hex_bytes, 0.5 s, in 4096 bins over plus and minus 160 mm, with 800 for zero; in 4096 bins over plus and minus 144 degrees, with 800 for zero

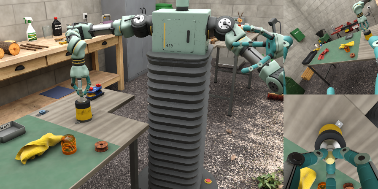R -309 516 1290, 0 100 0, 92 0 -40, 13, tips 0 -14 146, 11 6 146, -14 8 145. L 348 220 955, -100 7 5, 5 6 100, 142, tips 0 82 147, 71 -41 147, -71 -41 147. Base. Camera 661, -1 38 93, 100 2 0

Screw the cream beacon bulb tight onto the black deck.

7F28158037FF800AE5FFF80D8047FD8008008007FF7F28007FF7FF7FC800800800000800800800800800800800800800800800800
